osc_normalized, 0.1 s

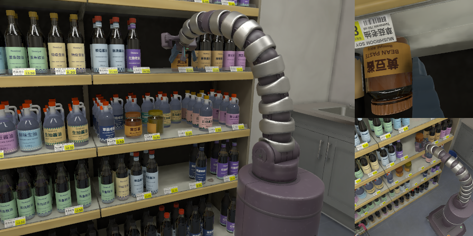R 722 142 1270, 87 -2 -49, 2 100 0, 114. Camera -676 675 1303, 90 -36 -24, -37 -93 1

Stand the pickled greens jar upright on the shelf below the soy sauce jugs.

[-0.132, 0.003, 0.042, 0.000, 0.000, 0.000, -0.97]
